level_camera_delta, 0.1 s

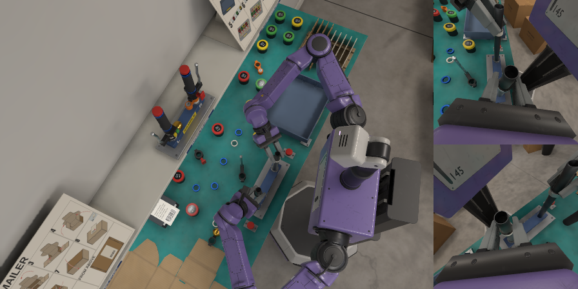R 102 1346 427, 39 64 -66, -86 0 -51, 29. L 24 1352 287, 54 64 55, 72 0 -70, 31. Base. Camera 1556, -9 94 34, 99 10 0

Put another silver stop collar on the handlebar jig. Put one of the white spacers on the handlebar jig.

R500555500500500500489 L500557500500500500490 B500500500
